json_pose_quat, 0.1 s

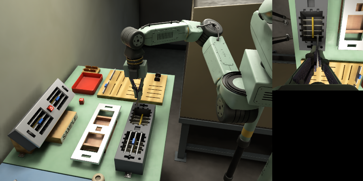R 590 -86 102, -8 5 -100, 100 1 -8, 3. Base. Camera 428 666 706, 18 -78 -61, -98 -21 -2
{"arm": {"position": [0.590, -0.086, 0.102], "rotation": [0.047, -0.703, -0.709, 0.009], "gripper": 0.003}, "base": [0.000, 0.000, 0.000]}

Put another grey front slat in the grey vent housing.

{"arm": {"position": [0.561, -0.039, 0.099], "rotation": [0.061, -0.703, -0.709, 0.012], "gripper": 0.000}}
